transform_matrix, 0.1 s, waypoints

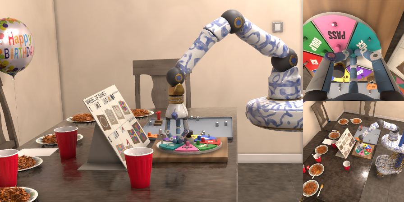R 509 306 824, 1 0 -100, 87 -49 1, 8, tips 0 -11 146, 10 6 145, -11 6 146. Base. Camera 304 2194 1292, 16 -97 -16, -99 -15 -5
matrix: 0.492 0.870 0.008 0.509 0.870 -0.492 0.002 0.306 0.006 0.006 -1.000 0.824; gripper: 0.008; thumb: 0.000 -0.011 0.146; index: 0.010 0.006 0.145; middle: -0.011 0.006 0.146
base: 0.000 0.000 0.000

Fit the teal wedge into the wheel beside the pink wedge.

matrix: 0.493 0.870 0.009 0.509 0.870 -0.493 0.003 0.306 0.007 0.006 -1.000 0.821; gripper: 0.000; thumb: 0.000 0.001 0.139; index: -0.004 -0.002 0.136; middle: 0.004 -0.004 0.135
